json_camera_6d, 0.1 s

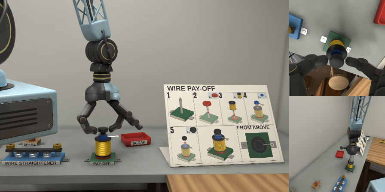R -144 125 929, -1 99 16, 90 -7 43, 39, tips 0 -32 158, 30 124 157, 0 30 160, -30 125 157. Base. Camera 389, 3 -99 -17
{"arm": {"position": [-0.144, 0.125, 0.929], "rotation": [-0.432, -0.150, 0.889, 0.902, -0.066, 0.427], "gripper": 0.039, "thumb": [0.000, -0.032, 0.158], "index": [0.030, 0.124, 0.157], "middle": [0.000, 0.030, 0.160], "ring": [-0.030, 0.125, 0.157]}, "base": [0.000, 0.000, 0.000]}

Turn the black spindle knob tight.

{"arm": {"position": [-0.143, 0.125, 0.929], "rotation": [-0.794, -0.108, 0.598, 0.607, -0.127, 0.784], "gripper": 0.039, "thumb": [0.000, -0.033, 0.158], "index": [0.030, 0.125, 0.157], "middle": [0.000, 0.030, 0.160], "ring": [-0.030, 0.124, 0.157]}, "base": [0.000, 0.000, 0.000]}
